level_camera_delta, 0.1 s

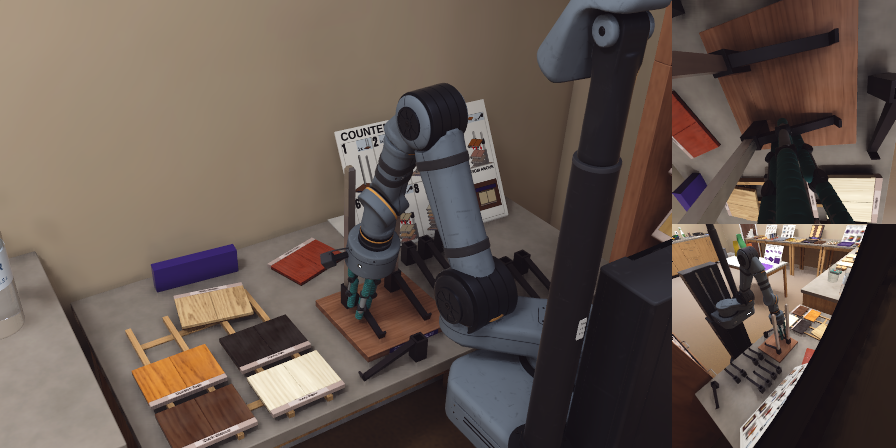R 44 987 1253, -13 97 22, 86 22 -47, 23. Base. Camera 1037, 0 53 85, 100 0 0

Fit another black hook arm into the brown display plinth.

R500499500500500500521 B500500500
